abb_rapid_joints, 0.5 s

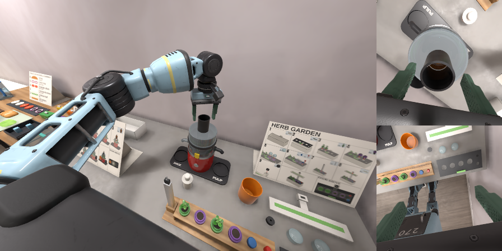R joints 0 140 48 101 -38 98 -137, 348 -256 1346, 0 0 -100, 0 -100 0, 110. L joints 113 23 -86 69 95 -99 -103, 572 152 1119, 0 -1 -100, -50 86 0, 73. Torso joints 487. Base. Head 23 38. Camera 132 34 1423, 72 31 -61, 40 -92 0
T_ROB_R: MoveAbsJ [0.2,140.2,47.6,100.7,-37.5,98.4,-136.9], vmax, fine, tool0;
T_ROB_R: g_MoveTo 110.0;
T_ROB_L: MoveAbsJ [112.7,22.8,-86.0,69.1,94.8,-99.1,-102.8], vmax, fine, tool0;
T_ROB_L: g_MoveTo 72.7;
Set_torso [487.4];
Set_base [0.0,0.0,0.0];
Set_head [23.4,37.9];

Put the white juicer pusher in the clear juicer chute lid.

T_ROB_L: MoveAbsJ [115.4,28.7,-84.2,92.2,100.0,-100.5,-83.1], vmax, fine, tool0;
T_ROB_L: g_MoveTo 64.7;
Set_base [0.1,0.0,0.0];
